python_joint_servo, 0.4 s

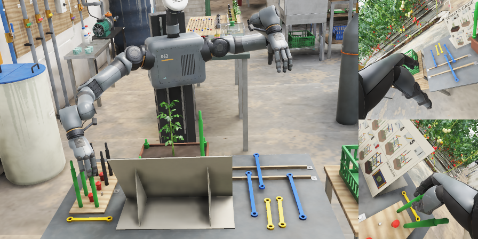R joints 42 61 -25 66 75 -59 -14, 701 -472 167, 5 2 -100, 97 25 5, 12, tips 17 30 123, 25 60 124, 6 56 125, -13 40 66. L joints 12 90 19 126 85 -87 39, 494 351 405, 0 0 -100, -100 0 0, 96, tips 17 13 122, 29 -106 123, 6 -107 125, -18 -107 121. Torso joints 544. Base. Camera 2014 -355 910, -90 16 -40, 21 97 -8
right.servo_j([0.736, 1.057, -0.434, 1.154, 1.313, -1.027, -0.240])
right.gripper.move(0.012)
right.move_thumb(0.017, 0.030, 0.123)
right.move_index(0.025, 0.060, 0.124)
right.move_middle(0.006, 0.056, 0.125)
right.move_ring(-0.013, 0.040, 0.066)
left.servo_j([0.216, 1.564, 0.339, 2.192, 1.480, -1.514, 0.677])
left.gripper.move(0.096)
left.move_thumb(0.017, 0.013, 0.122)
left.move_index(0.029, -0.106, 0.123)
left.move_middle(0.006, -0.107, 0.125)
left.move_ring(-0.018, -0.107, 0.121)
torso.move(0.544)
base.move(0.000, 0.000, 0.000)

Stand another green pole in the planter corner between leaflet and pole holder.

right.servo_j([0.746, 1.067, -0.429, 1.164, 1.315, -1.046, -0.231])
right.gripper.move(0.011)
right.move_thumb(0.016, 0.028, 0.123)
right.move_index(0.024, 0.053, 0.124)
right.move_middle(0.006, 0.057, 0.124)
right.move_ring(-0.013, 0.041, 0.066)
left.servo_j([0.214, 1.562, 0.341, 2.192, 1.480, -1.515, 0.676])
